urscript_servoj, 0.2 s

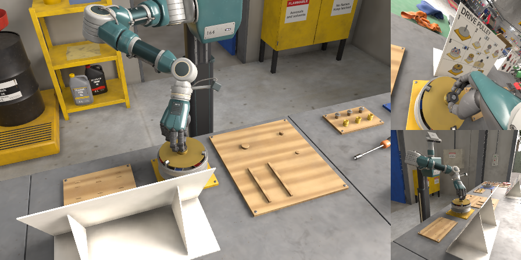R joints 111 61 -124 109 -124 71 -86, 560 -313 988, 0 -1 -100, 80 -60 0, 26, tips 15 27 124, 24 67 125, 6 68 125, -10 40 66, -21 39 59. Torso joints 724. Base. Camera 1333 -544 1670, -74 27 -62, 36 93 -3
servoj([1.9421, 1.0642, -2.1648, 1.8977, -2.1711, 1.2419, -1.5069])
rq_move(186)
set_thumb([0.015, 0.027, 0.124])
set_index([0.024, 0.067, 0.125])
set_middle([0.006, 0.068, 0.125])
set_ring([-0.010, 0.040, 0.066])
set_little([-0.021, 0.039, 0.059])
set_torso([0.724])
set_base([0.000, 0.000, 0.0000])

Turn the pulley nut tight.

servoj([1.9361, 1.0449, -2.1591, 1.8891, -2.1608, 1.2790, -1.4543])
rq_move(188)
set_index([0.024, 0.068, 0.125])
set_middle([0.006, 0.069, 0.125])
set_ring([-0.010, 0.041, 0.065])
